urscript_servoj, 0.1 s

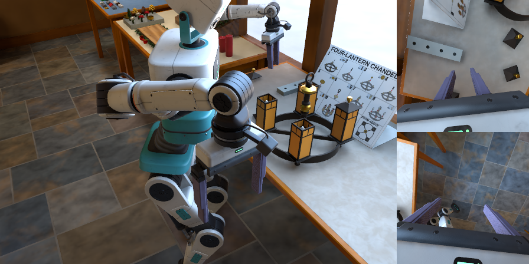R joints 31 126 -23 81 -61 106 -152, 234 -619 1145, 0 0 -100, -77 -64 0, 128. L joints 69 93 -62 105 -85 90 -19, 374 489 933, 9 -6 -99, -53 -85 1, 44. Torso joints 326. Base. Camera 264 -1138 1701, -14 80 -59, 99 13 -5
servoj([0.5369, 2.2021, -0.4068, 1.4076, -1.0595, 1.8495, -2.6541]) # right
rq_move(0) # right
servoj([1.2020, 1.6220, -1.0890, 1.8383, -1.4820, 1.5717, -0.3279]) # left
rq_move(167) # left
set_torso([0.326])
set_base([0.000, 0.000, 0.0000])

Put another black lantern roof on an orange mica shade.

servoj([0.5353, 2.2029, -0.4053, 1.4079, -1.0597, 1.8496, -2.6535]) # right
servoj([1.1717, 1.7279, -1.1805, 1.7812, -1.4773, 1.4870, -0.4855]) # left
set_base([0.000, 0.000, -0.0005])
